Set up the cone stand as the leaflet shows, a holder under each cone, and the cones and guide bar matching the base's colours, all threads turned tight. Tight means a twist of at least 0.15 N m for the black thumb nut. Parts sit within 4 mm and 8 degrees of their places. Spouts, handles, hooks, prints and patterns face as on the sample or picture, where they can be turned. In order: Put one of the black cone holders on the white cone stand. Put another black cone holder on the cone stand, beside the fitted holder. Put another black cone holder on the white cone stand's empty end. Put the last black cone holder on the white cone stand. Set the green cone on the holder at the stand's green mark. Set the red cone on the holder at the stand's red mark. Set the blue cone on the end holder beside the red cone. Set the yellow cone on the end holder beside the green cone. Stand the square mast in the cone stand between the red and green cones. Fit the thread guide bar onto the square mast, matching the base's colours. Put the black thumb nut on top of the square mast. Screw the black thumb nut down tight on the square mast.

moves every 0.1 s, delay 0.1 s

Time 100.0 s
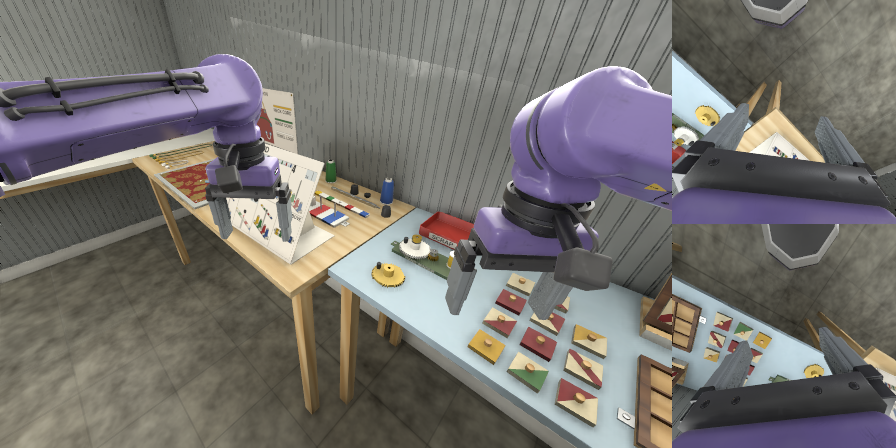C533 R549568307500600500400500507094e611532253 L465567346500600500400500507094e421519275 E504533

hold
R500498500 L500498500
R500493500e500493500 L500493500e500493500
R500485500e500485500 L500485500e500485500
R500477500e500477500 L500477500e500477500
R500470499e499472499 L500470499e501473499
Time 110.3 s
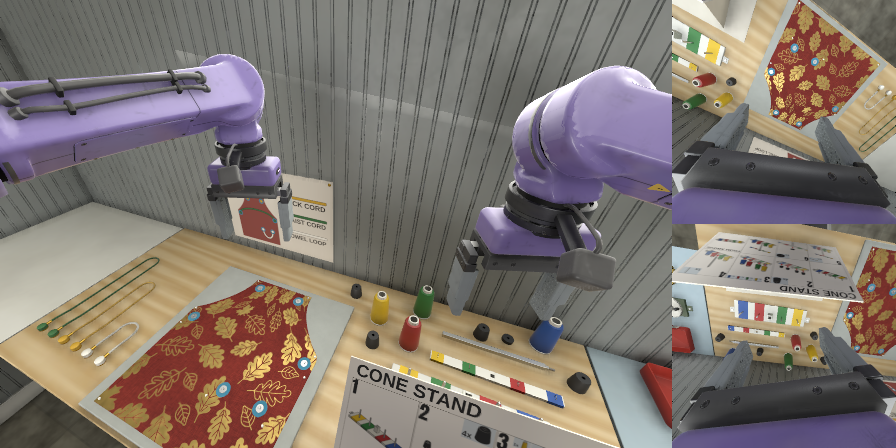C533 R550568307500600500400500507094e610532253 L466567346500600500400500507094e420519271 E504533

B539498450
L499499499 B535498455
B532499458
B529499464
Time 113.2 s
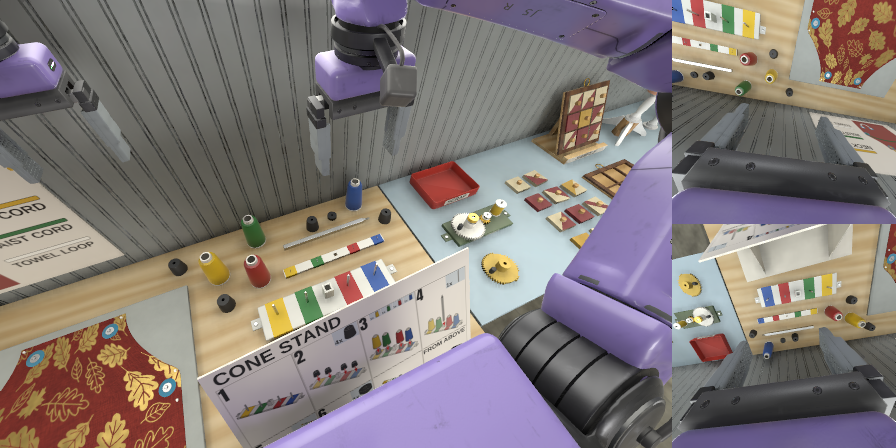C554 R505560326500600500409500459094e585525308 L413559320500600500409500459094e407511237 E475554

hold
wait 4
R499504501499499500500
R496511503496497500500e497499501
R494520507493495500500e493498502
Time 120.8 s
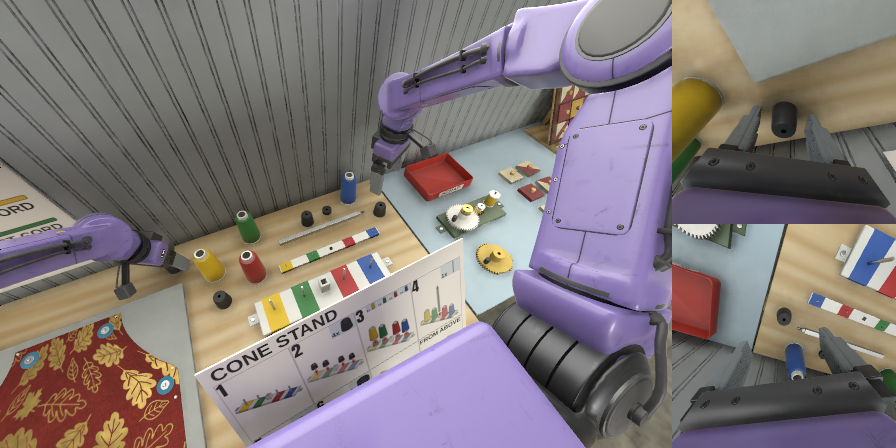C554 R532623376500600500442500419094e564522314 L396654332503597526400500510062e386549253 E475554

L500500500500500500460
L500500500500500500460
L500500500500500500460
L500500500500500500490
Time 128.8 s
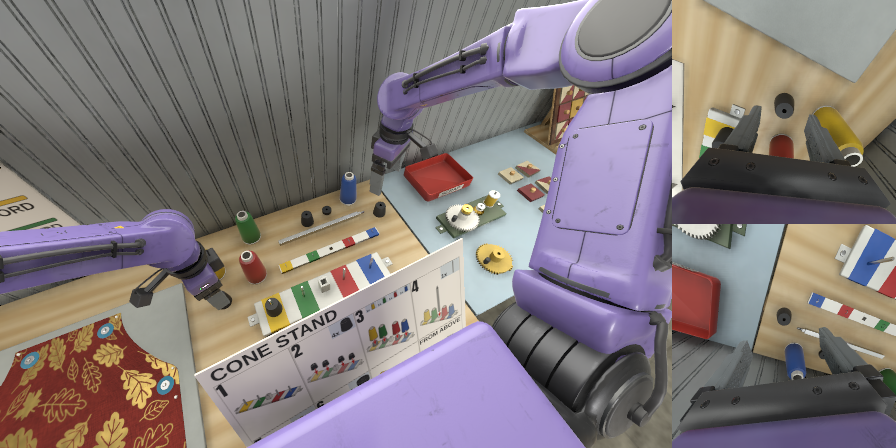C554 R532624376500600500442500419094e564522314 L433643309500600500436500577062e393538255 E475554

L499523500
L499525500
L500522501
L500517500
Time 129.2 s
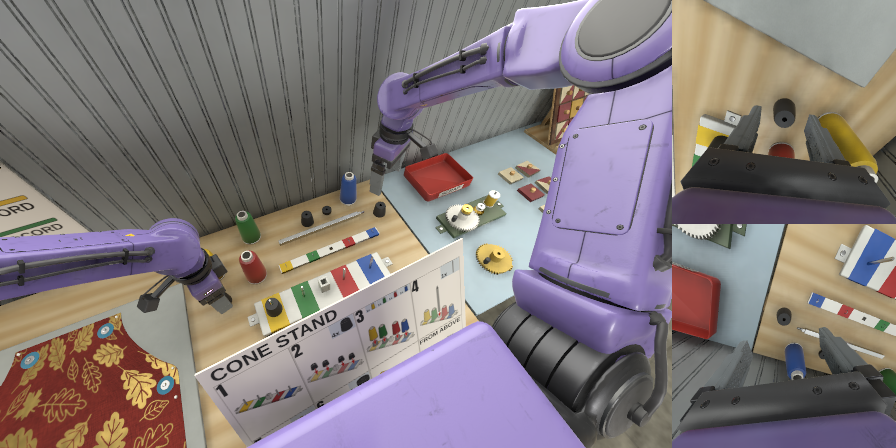C554 R532624376500600500442500419094e564522314 L433650309500600500437500577062e394541258 E475554

L500512500
L500507499
L500503500
hold
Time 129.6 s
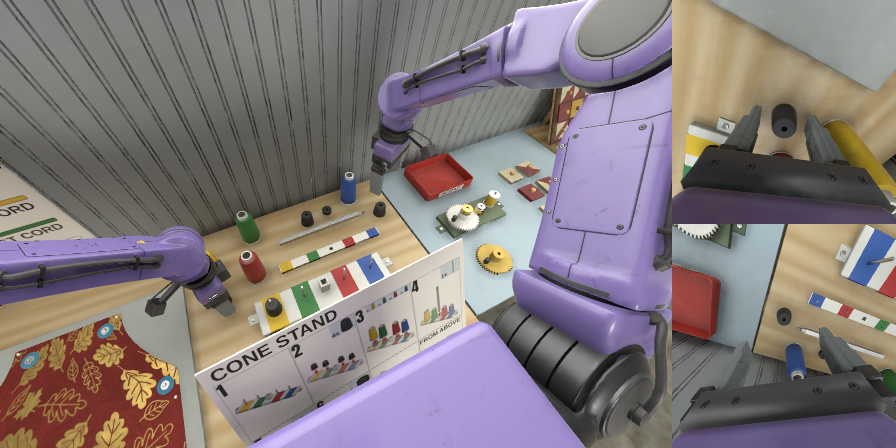C554 R532624376500600500442500419094e564522314 L433654309500600500437500577062e395543259 E475554

hold
L500500500500500500460
L500500500500500500460
L500500500500500500460
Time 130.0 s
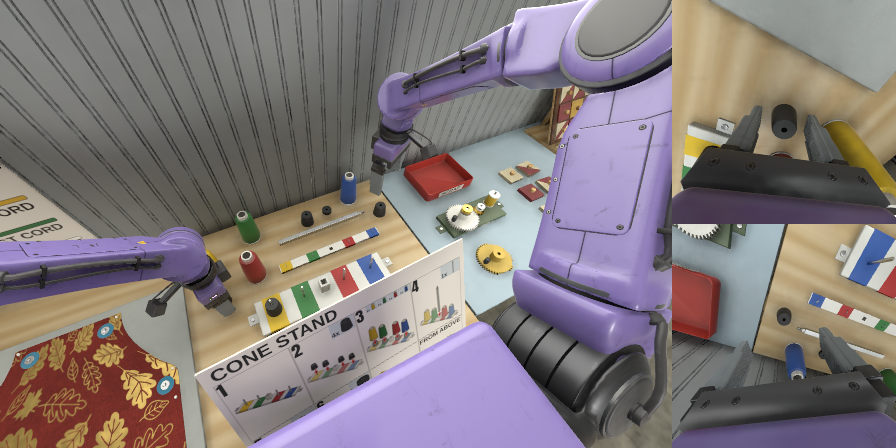C554 R532624376500600500442500419094e564522314 L433654309500600500436500577044e395543260 E475554

L500500500500500500466
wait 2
L500494500e497499497
L502487500e497495495
L512476500e502489495
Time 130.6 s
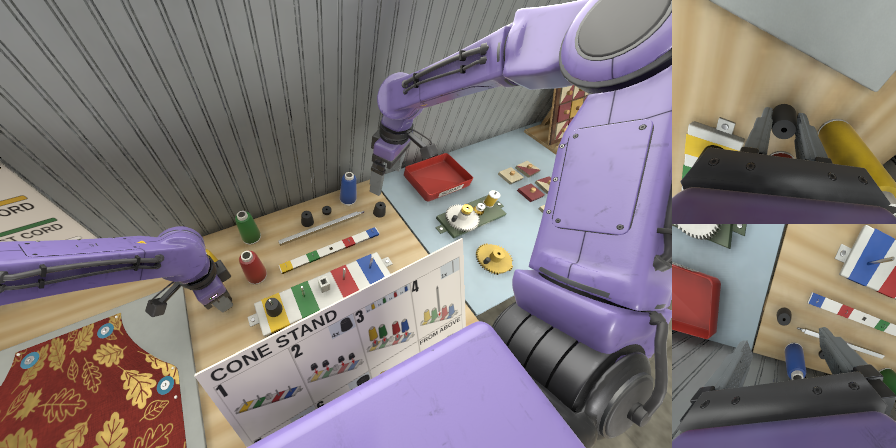C554 R532624376500600500442500419094e564522314 L433653309500600500436500577034e394543259 E475554

L525469501
L541466502
L552466502
L560468502e533481514
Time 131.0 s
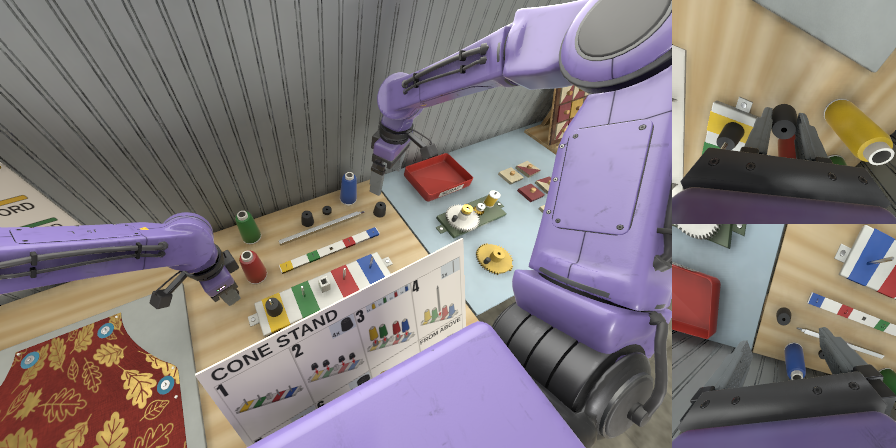C554 R532623376500600500442500419094e564522314 L444642309500600500436499577034e400536260 E475554

L562469502e535484514
L563471503e536487514
L562473503e538489513
L559479502e537492513
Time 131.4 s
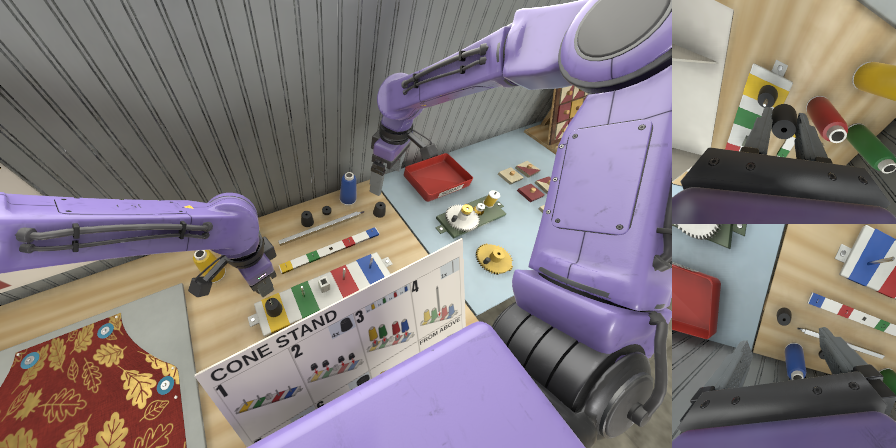C554 R532624376500600500442500419094e564522314 L465632310499600500436499577034e413531264 E475554

L552487502
L537500501
L522511501
L509517500
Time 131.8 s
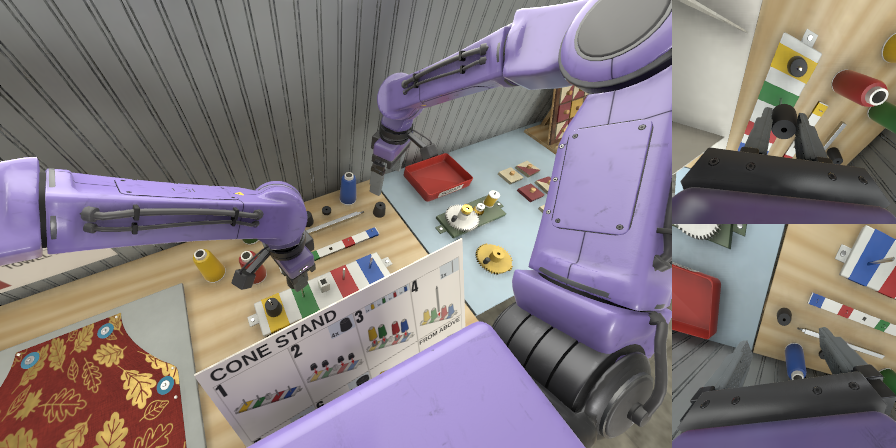C554 R532624376500600500442500419094e564522314 L480630311499600500436500577034e423530268 E475554

L503517500
L500512500
hold
hold
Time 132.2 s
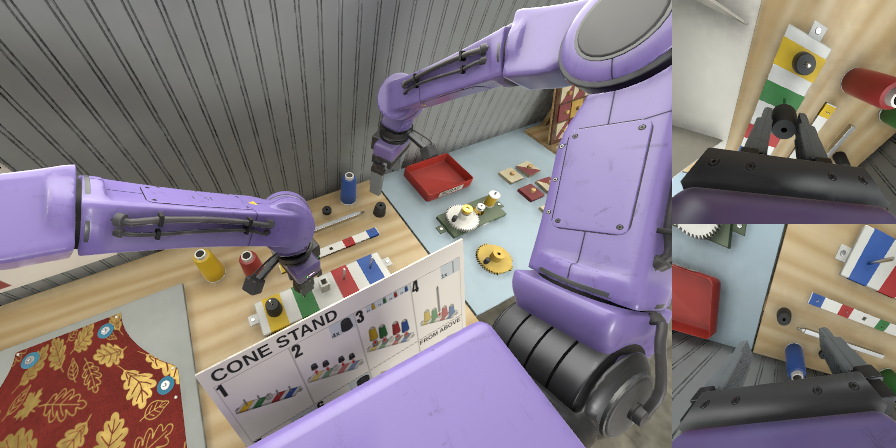C554 R532624376500600500442500419094e564522314 L481635311500600500436500577034e425532270 E475554

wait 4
L500504500
L500508500
L500514500
L500518500
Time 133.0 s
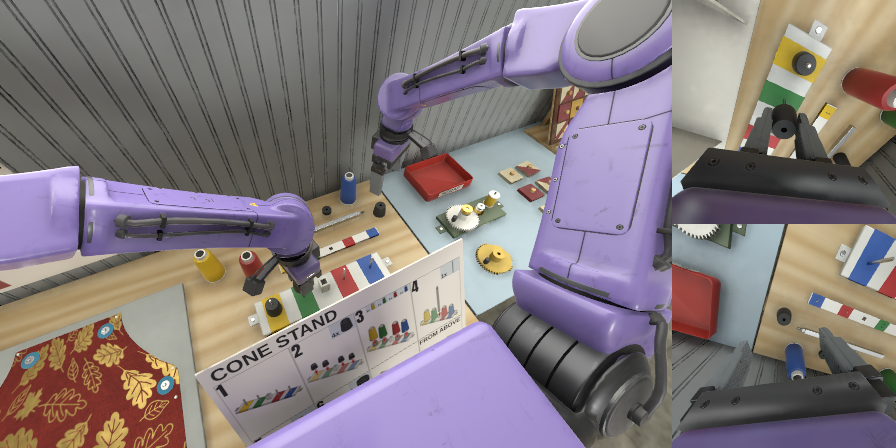C554 R532624376500600500442500419094e564522314 L481636311500600500436500577034e425533271 E475554

L500524500e502514509
L500528500
L500528500
L500524500
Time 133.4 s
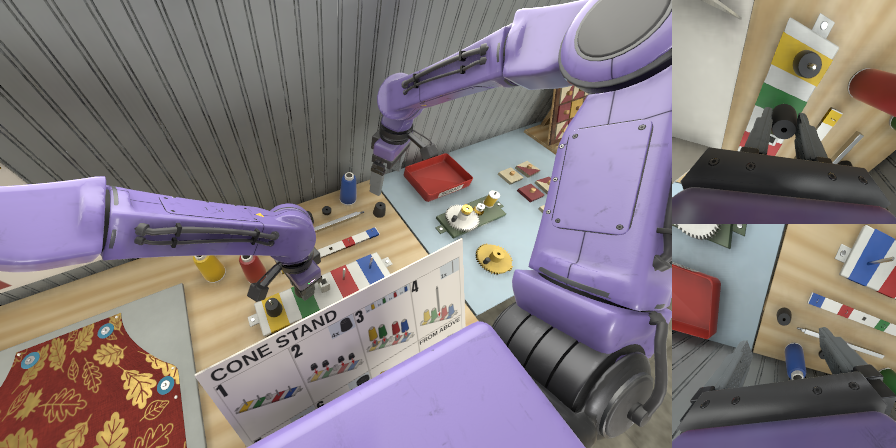C554 R532624376500600500442500419094e564522314 L481645311500600500436500577034e426539274 E475554

L500518500
L500514500
hold
L500504500
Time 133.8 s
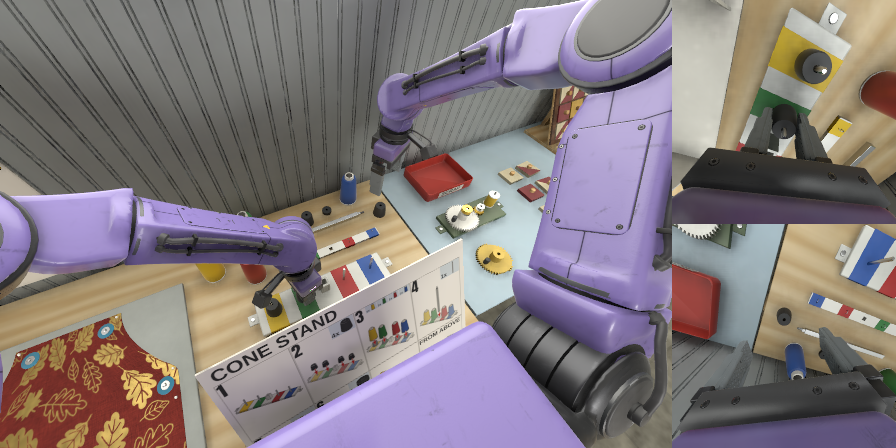C554 R532624376500600500442500419094e564522314 L481651311500600500436500577034e428541276 E475554

hold
hold
R500506500 L500500500500500500518
R500513500
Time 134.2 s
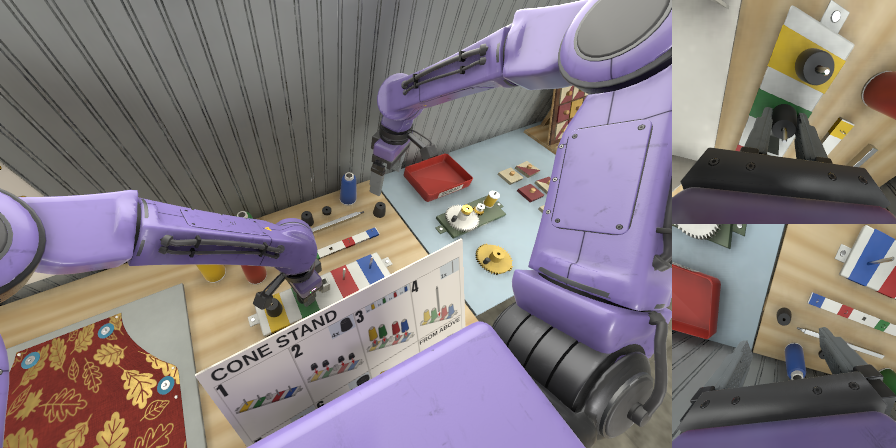C554 R532624376500600500442500419094e564522315 L481651311500600500437500577049e428541276 E475554

R500526500
R500535500500500500468 L499499500
R500538500 L499494500
R500534500 L498487500
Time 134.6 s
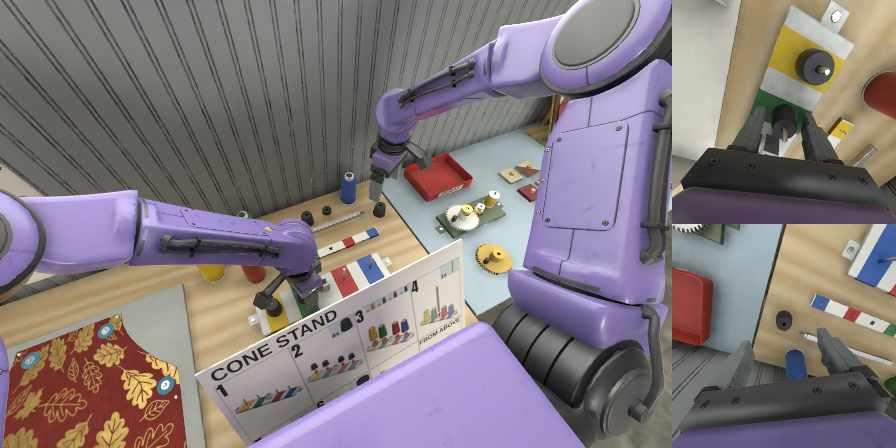C554 R532633376500600500442500419073e563525317 L481651311500600500437500577052e428541276 E475554

R500526500 L495474499
R500519500 L488463498e481481485
R500511499 L474455498
L460455497
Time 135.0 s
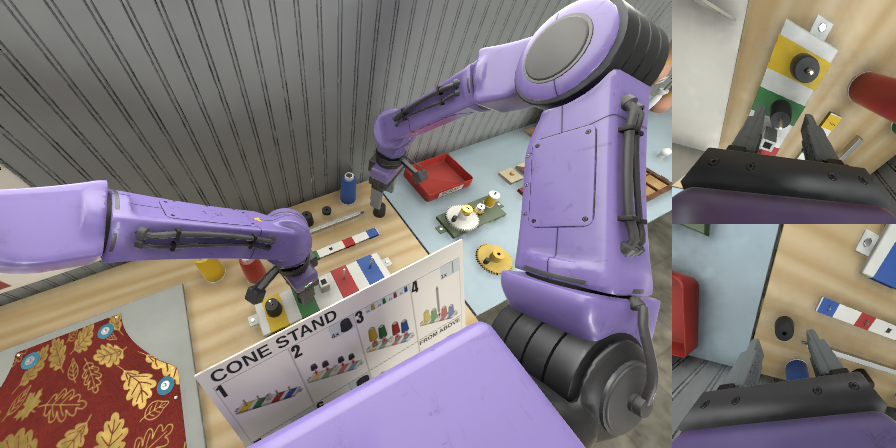C554 R532642376500600500442500418062e560530322 L477640311500600500436500577052e422535271 E475554

L447460497
L441467495
L436474495e453492464
L435479495499500500520e454497463
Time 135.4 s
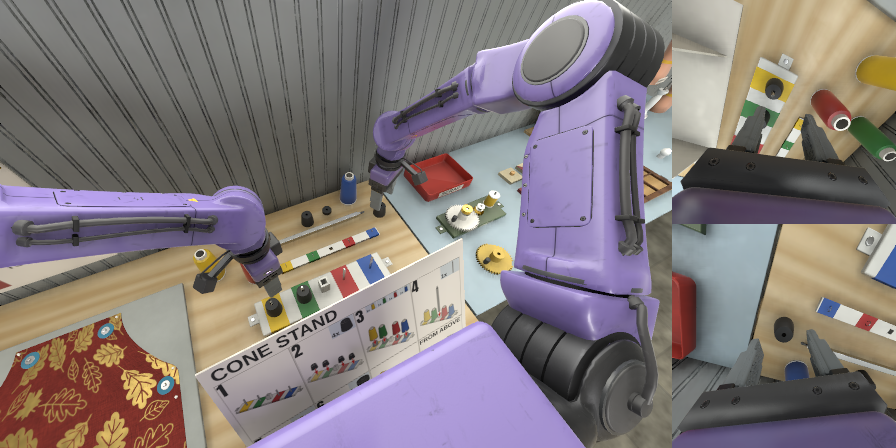C554 R532642376500600500442500419062e561530322 L459628310500600501437500577052e408528260 E475554

L432483495e456502462
L432486495e460504462
L431489495e464506462
L431491495e467508463
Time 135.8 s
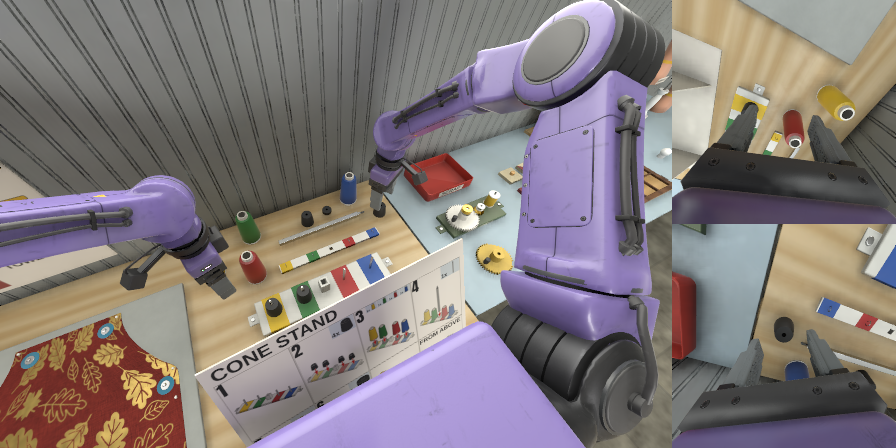C554 R532642376500600500442500419062e561530322 L436622308501600500437500577072e393530247 E475554

L430492495e470510463
L430492495e473512465
L430492495e477513467
L431492495e480513470
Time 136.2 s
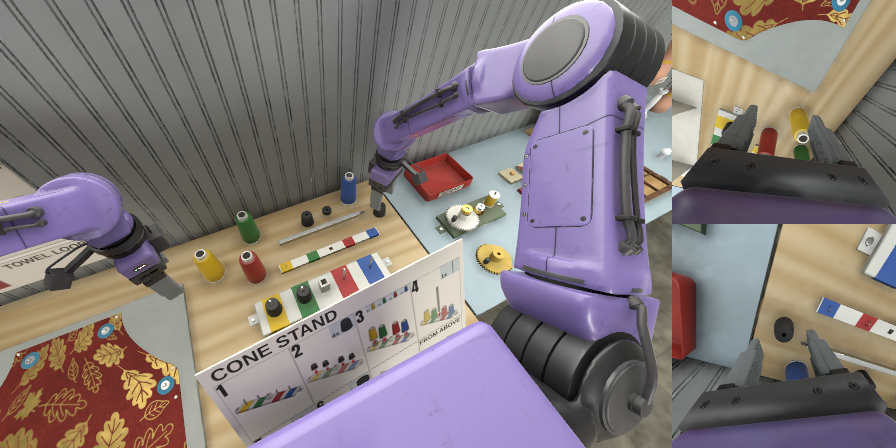C554 R532642376500600500442500419062e561530322 L413619307501600500437500577072e383533234 E475554

L436493495e484513474
L443494495e487511479
L456496496e492509486
L469497498e495505491
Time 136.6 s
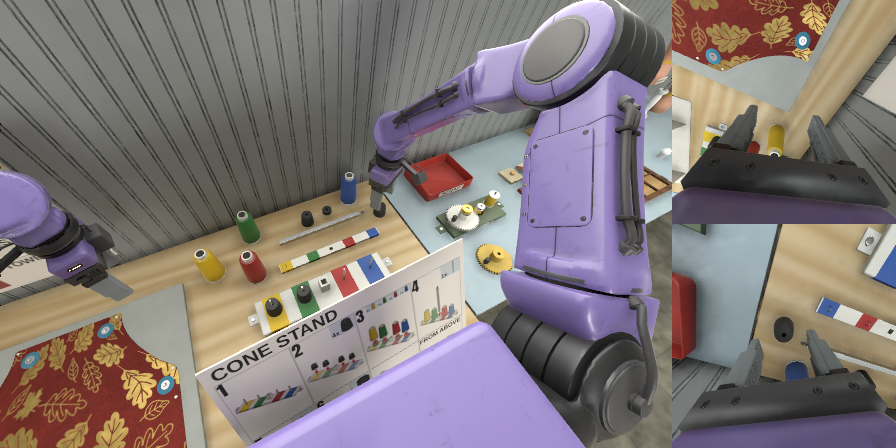C554 R532642376500600500442500419062e561530322 L393617305501600500437500577072e378538226 E475554

L484498499e498503496
hold
hold
L499500500
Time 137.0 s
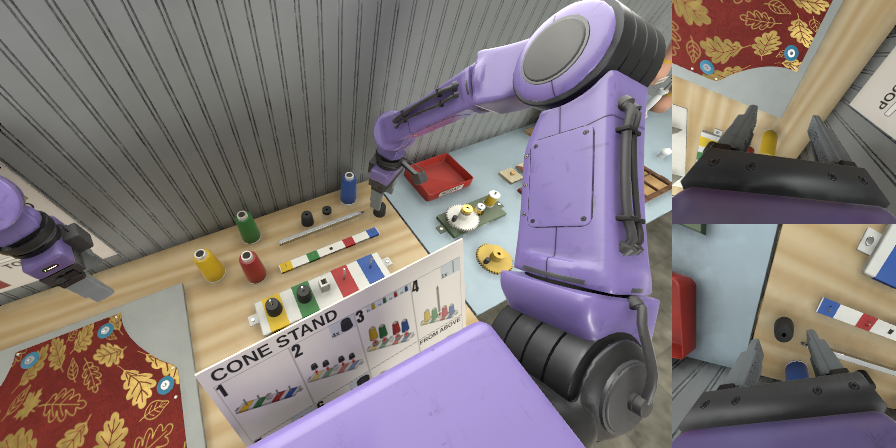C554 R532642376500600500442500419062e561530322 L389616305500600500437500577072e378538225 E475554

hold
hold
R500504500
R500508500
R500517500
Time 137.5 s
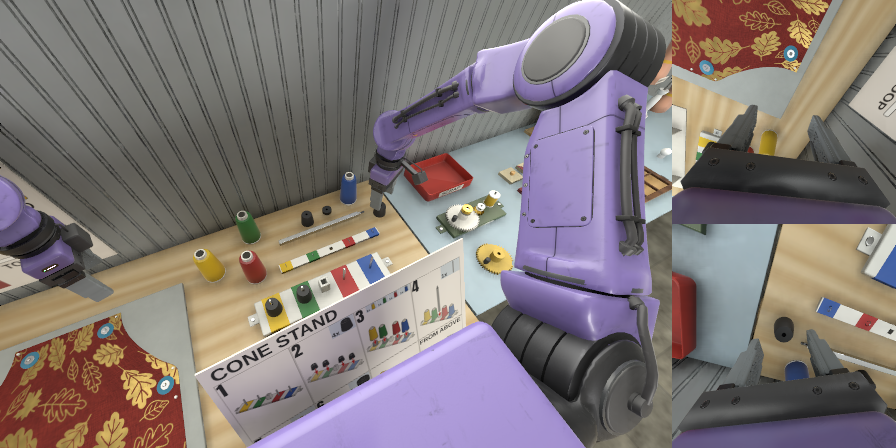C554 R532643376500600500442500419062e560530322 L389617305500600500437500577072e378538225 E475554

R500522500
R500525500
R500522500
R500517500
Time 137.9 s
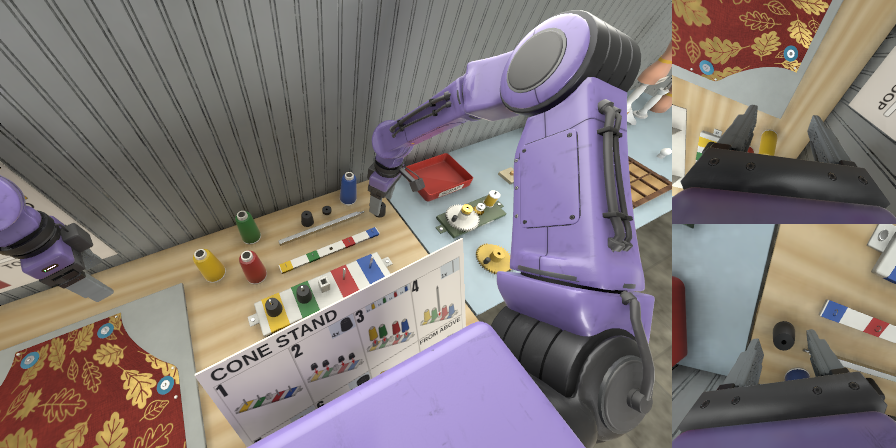C554 R532650376500600500442500419062e559535325 L389617305500600500437500577072e378538225 E475554

R500512500
R500507500
hold
hold
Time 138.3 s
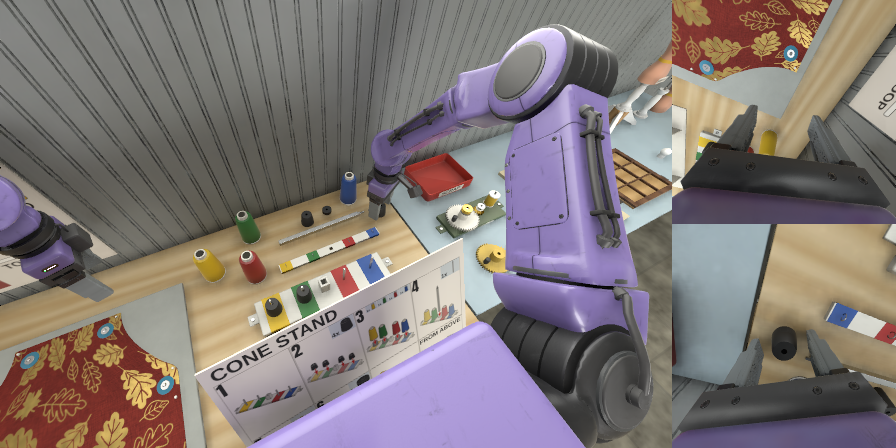C554 R532654376500600500442500419062e558537326 L389617305500600500437500577072e378538225 E475554

hold
R500500500500500500460
R500500500500500500460
R500500500500500500460
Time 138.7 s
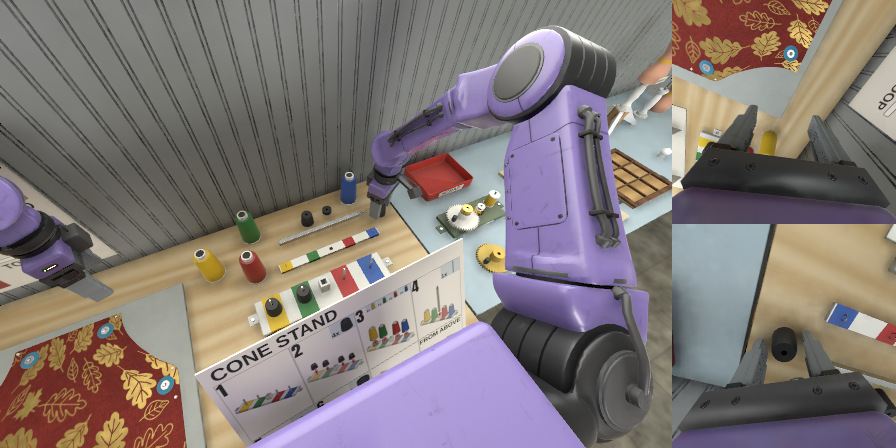C554 R532654376500600500442500418034e558537326 L389617305500600500437500577072e378538225 E475554

R500500500500500500490
R500500500500500500490
R500500500500500500490
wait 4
R500494499
R500487497500499500500
R497476488500496500500
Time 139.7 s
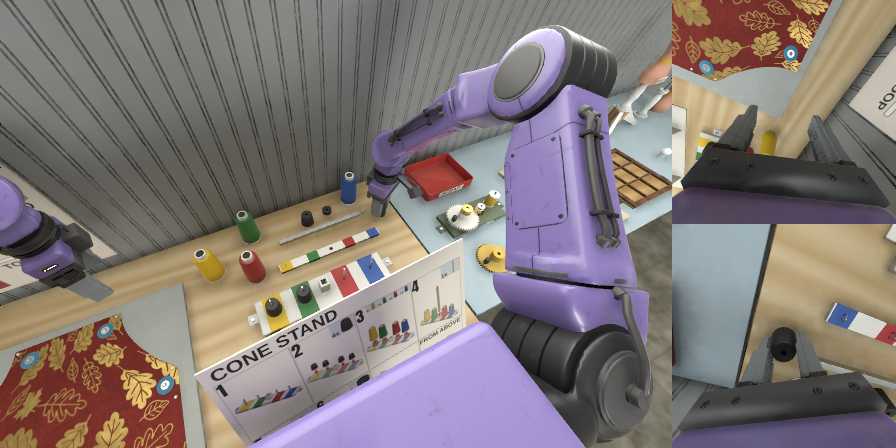C554 R532652376500600500442500418034e558536325 L389617305500600500437500577072e378538225 E475554

R495469476500492500500
R491466461500488500500
R489466449500484500500
R487468441499481500500e510463467
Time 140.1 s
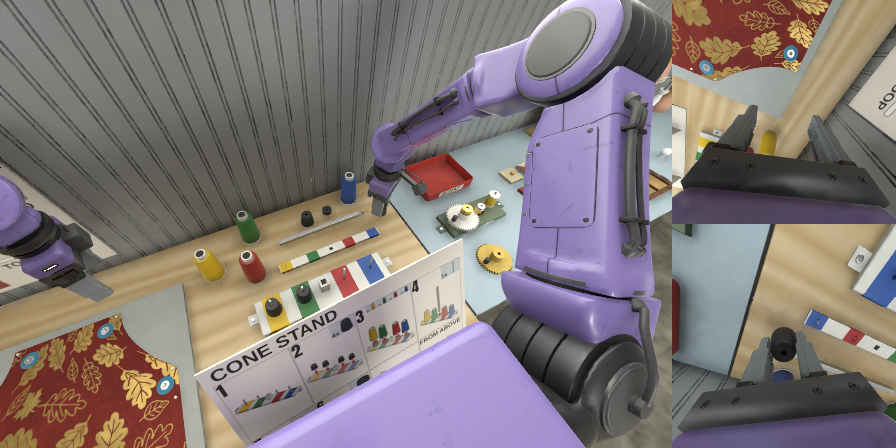C554 R529642365500600501452501412034e560525318 L389617305500600500437500577072e378538225 E475554

R486469438499480500500e511465465
R486470437499480500500e511469464
R487472438499480500500e510472464
R488479442499481499500e508478468
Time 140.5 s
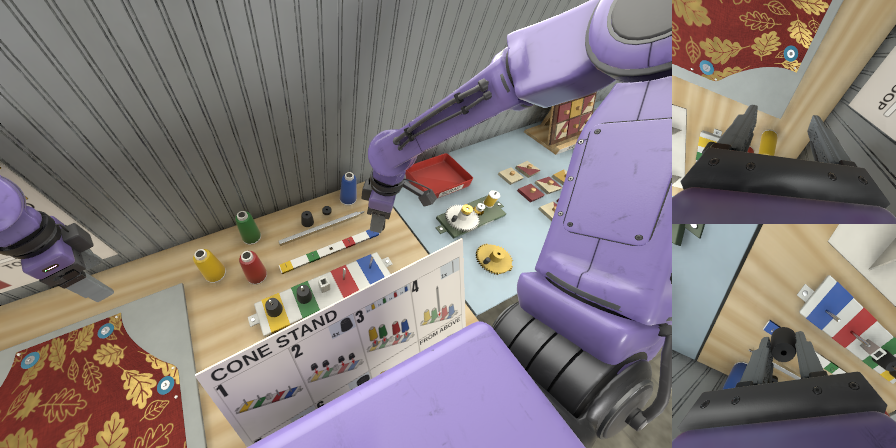C554 R524632344500600501474501403034e564513305 L389617305500600500437500577072e378538225 E475554

R489487449499483499500
R492501463499488500500
R495512478499493500500
R497518490
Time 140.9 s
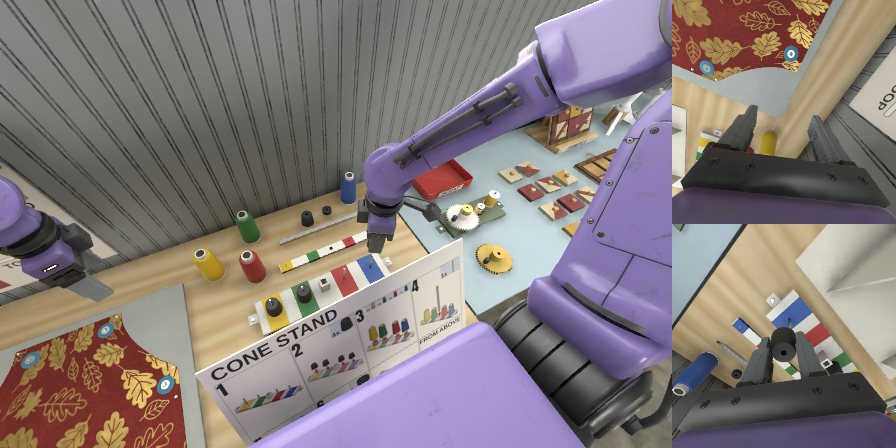C554 R521630330500600500489500401034e564509300 L389617305500600500437500577072e378538226 E475554

R499518496
R499511499
hold
R500501500
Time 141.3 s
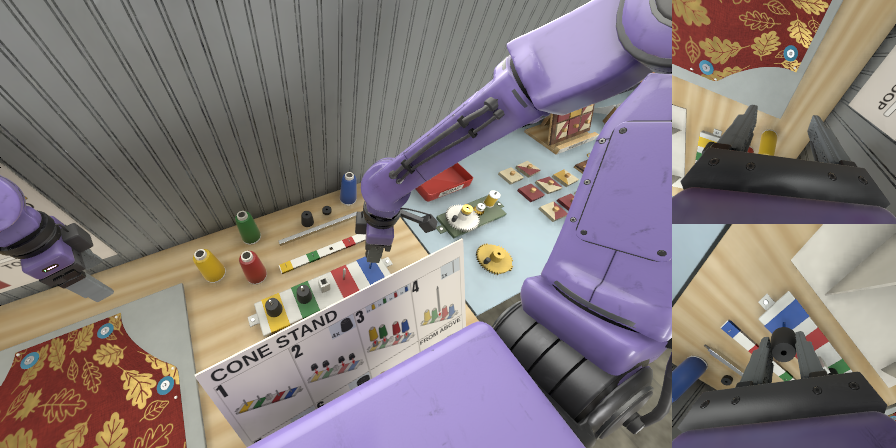C554 R521634329500600500490500400034e560510302 L389617305500600500437500577072e378538225 E475554

hold
hold
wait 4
R500504500
R499509500
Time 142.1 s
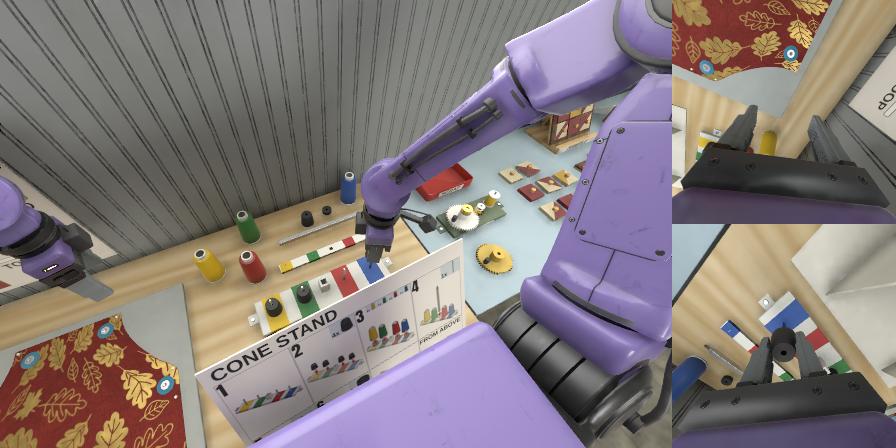C554 R521635329500600500490500400034e560511302 L389617305500600500437500577072e378538225 E475554

R499514500
R499517500
R500523499
R500528500
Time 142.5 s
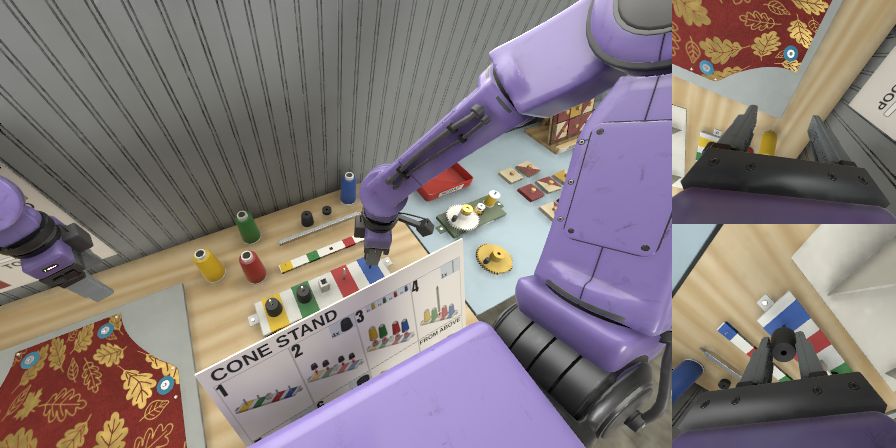C554 R521639329500600500490500400034e556513306 L389617305500600500437500577072e378538225 E475554

R500528500
R500524500
R500518500
R500513500
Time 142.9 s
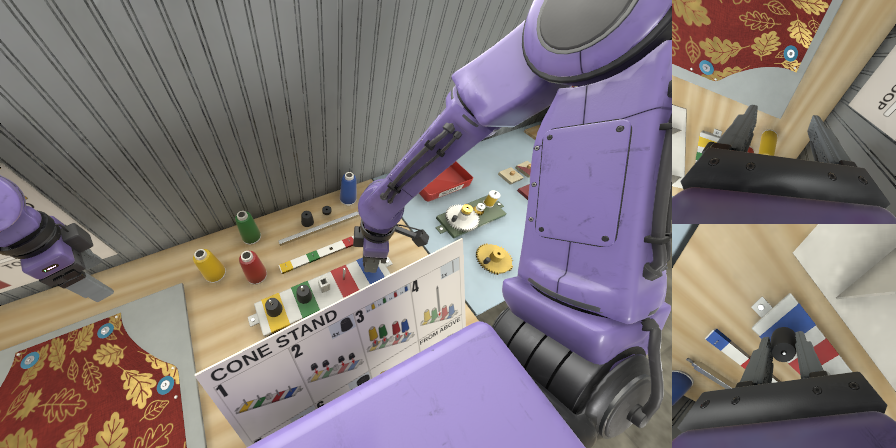C554 R521648329500600500490500400034e549517311 L389617305500600500437500577072e378538225 E475554

R500508500
hold
hold
hold
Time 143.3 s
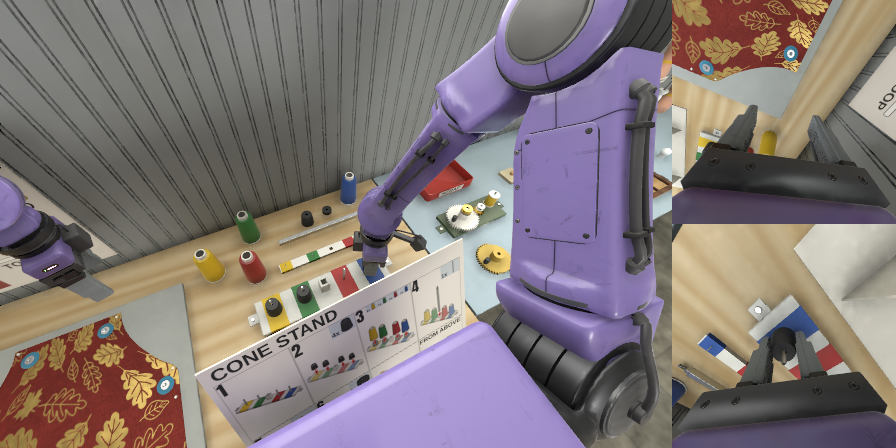C554 R521651329500600500490500400034e547518312 L389617305500600500437500577072e378538225 E475554

R501500500500500500518
hold
hold
R500500500
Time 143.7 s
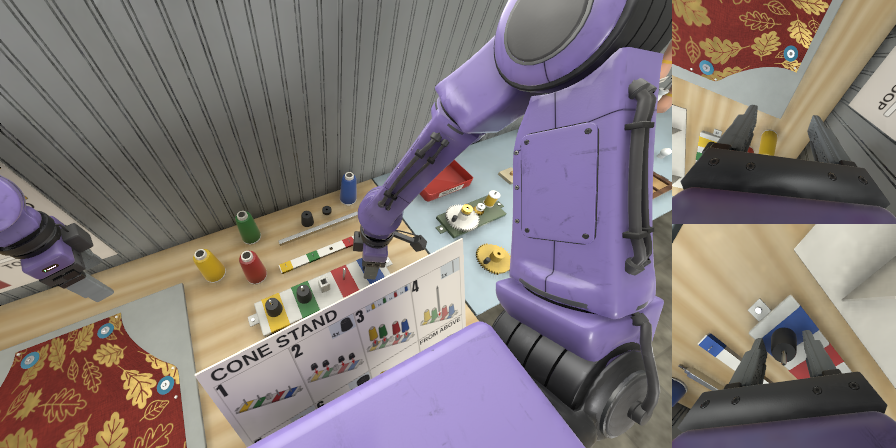C554 R521651329500600500490500400052e547518312 L389617305500600500437500577072e378538225 E475554

R500497500
R500492500
R497482502500502500500
R492471507500505500500
R484466514500511500500
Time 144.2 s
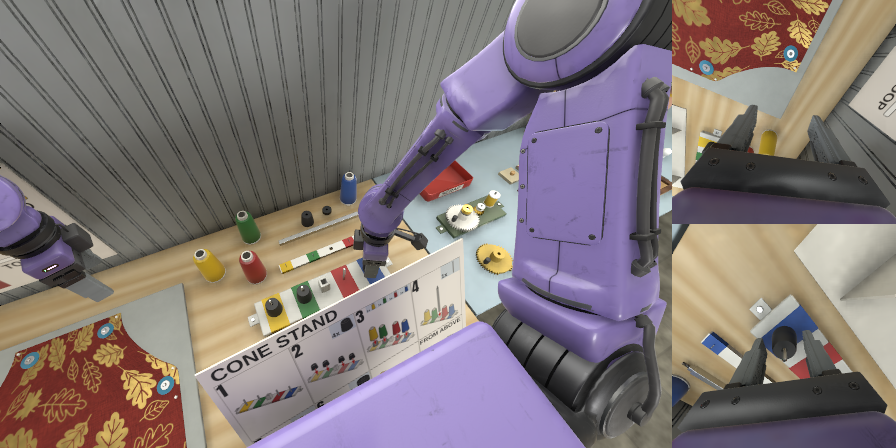C554 R520648329500600500489500401052e550516309 L389617305500600500437500577072e378538225 E475554

R477468521500516500500
R471475526500521500500
R468482529500523500500
R467488530500523500510
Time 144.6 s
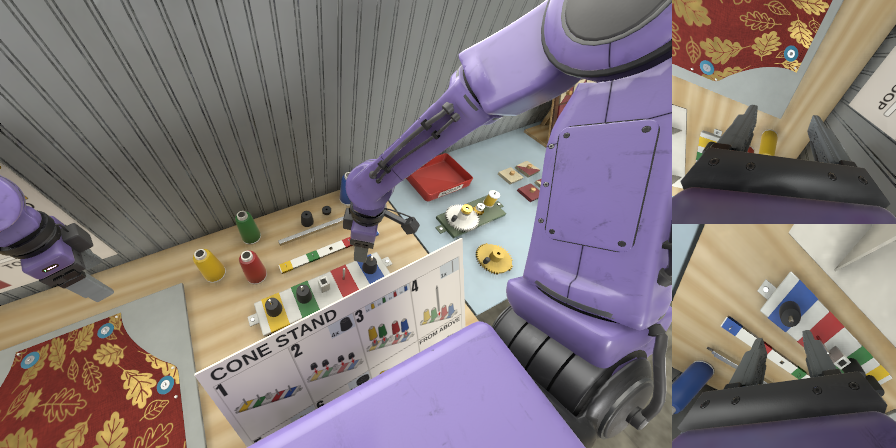C554 R513637337500600500470500404052e550514307 L389617305500600500437500577072e377538226 E475554

R467492530500523500500
R467494529500523501500e478511510
R468495530500524501500e478513510
R468496530500524501500e477514509
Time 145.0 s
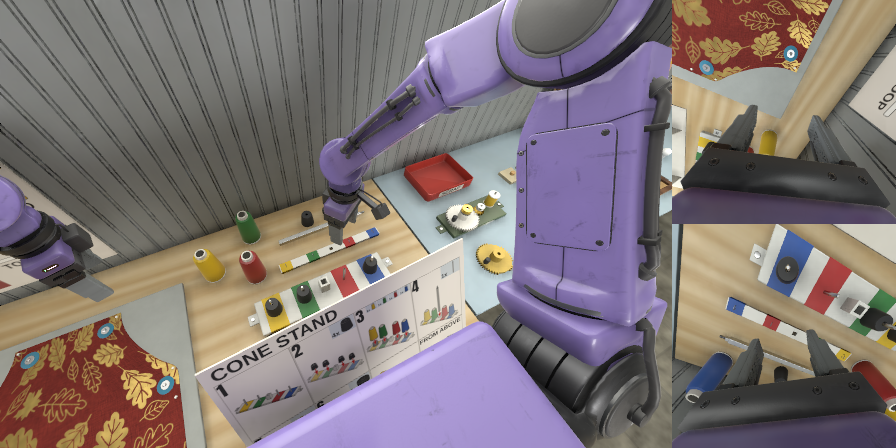C554 R502634347500600500445500416062e542517310 L389617305500600500437500577072e378538225 E475554

R468496530500523500500e474515508
R467497529501523500500
R467498529501523500500
R468501529501523500500
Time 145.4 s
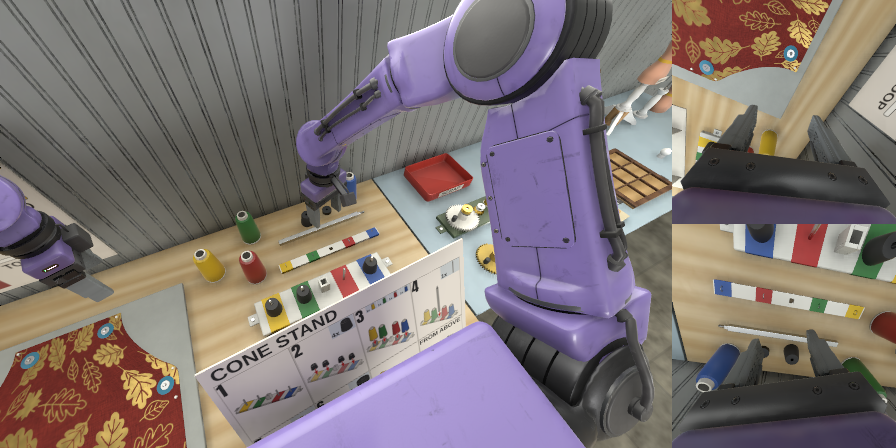C554 R492633356500600499427500432062e535521312 L389617305500600500437500577072e378538225 E475554

R469506529500522500500
R475512524500519501500
R483519516500513501500
R491521508
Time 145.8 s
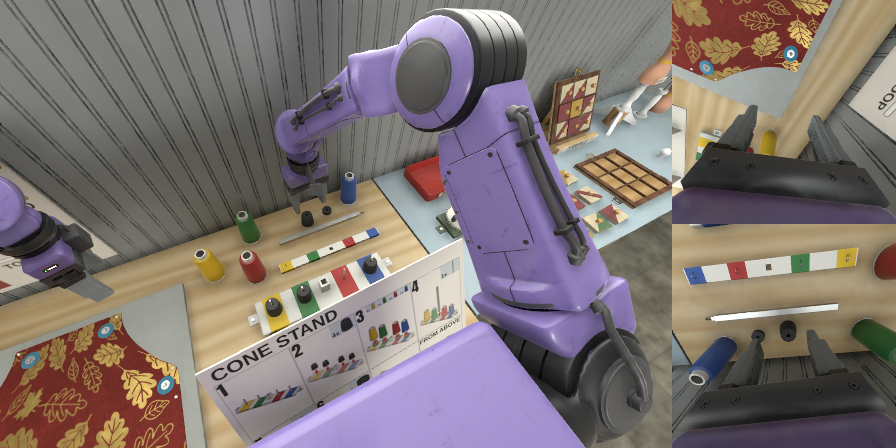C554 R481636366500600499411500455062e524531316 L389617305500600500437500577072e378538225 E475554

R497520503501502500500
R499514501
hold
hold
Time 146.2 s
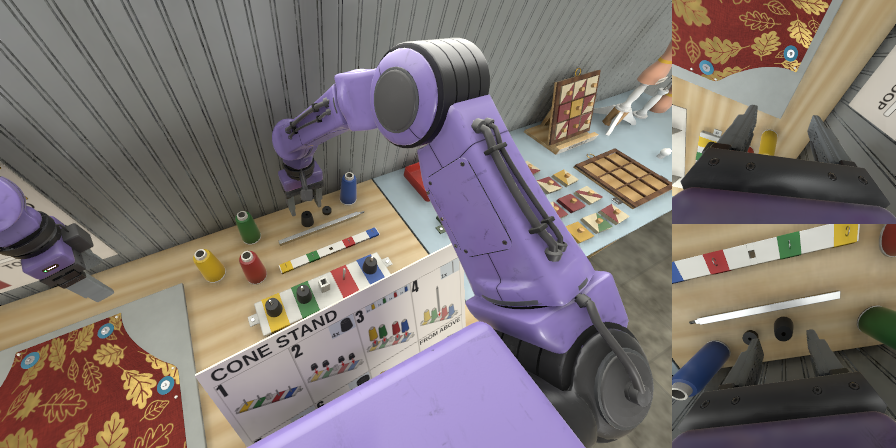C554 R479642368500600500409500458062e522535317 L389617305500600500437500577072e378538225 E475554

hold
R501500500
hold
R501502500
R501506500
R501512500
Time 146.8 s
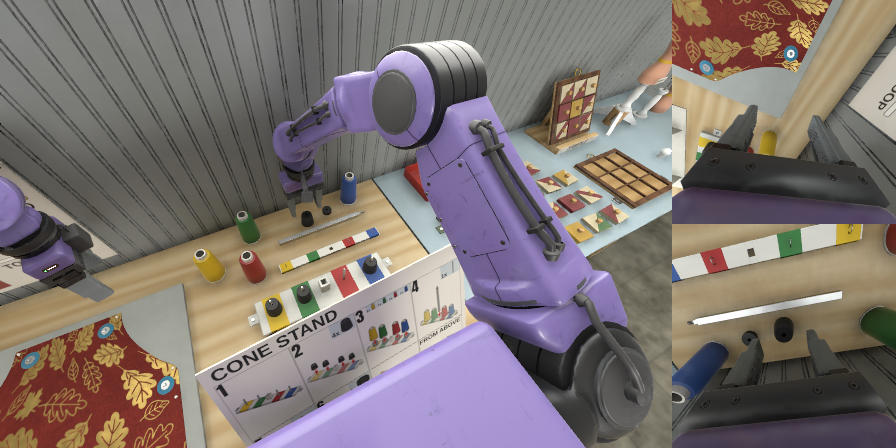C554 R479642368500600500409500458062e522536318 L389617305500600500437500577072e378538225 E475554

R501520500
R500524500
R500524500
R500520500
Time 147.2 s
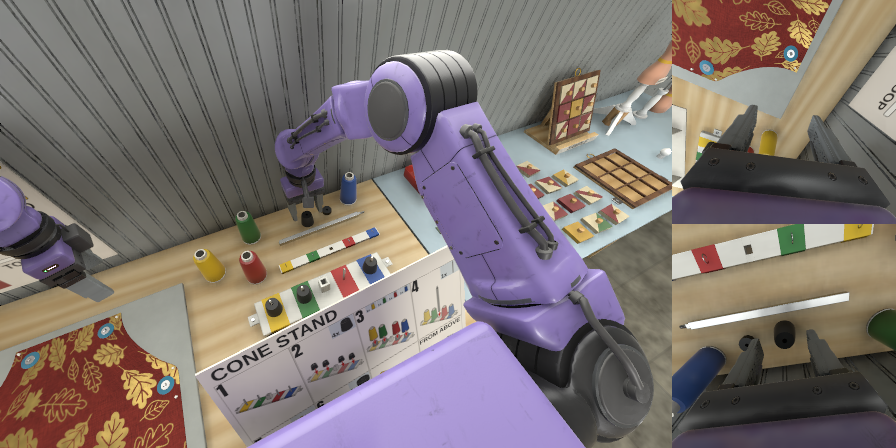C554 R480649368500600500409500458062e521540319 L389617305500600500437500577072e378538225 E475554

R500515500
R500509500
R500505500
hold
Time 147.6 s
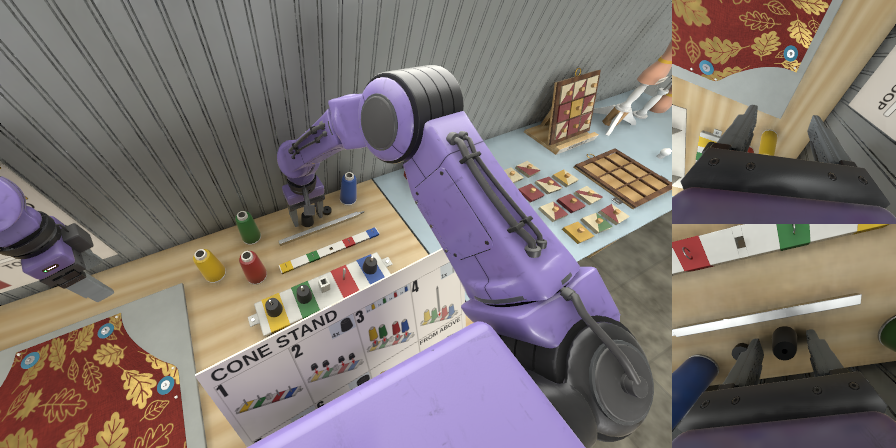C554 R480654368500600500409500458062e520543320 L389617305500600500437500577072e378538225 E475554

hold
hold
R500500500500500500460
R500500500500500500460
